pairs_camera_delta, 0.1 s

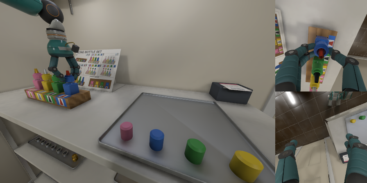R 429 -130 -118, 1 94 34, -78 -21 59, 126, tips 0 -75 146, 12 74 147, -12 74 147. L -313 -64 413, 1 94 34, -24 33 -91, 28, tips 0 25 145, 12 -22 146, -12 -19 146. Base. Head 39 20. Camera 205, 0 -94 -34

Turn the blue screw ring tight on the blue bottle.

R: position x=+0 y=+0 z=+0 index index_x=+0 index_y=+0 index_z=+0 middle middle_x=+0 middle_y=+0 middle_z=+0 | L: position x=+0 y=+0 z=+0 rotation rx=+0.1 ry=+5.9 rz=+2.1 grip=-15 thumb thumb_x=+0 thumb_y=-10 thumb_z=-3 index index_x=+0 index_y=+9 index_z=-3 middle middle_x=+0 middle_y=+6 middle_z=-2 | base forward=+0 left=+0 turn_left=+0.0
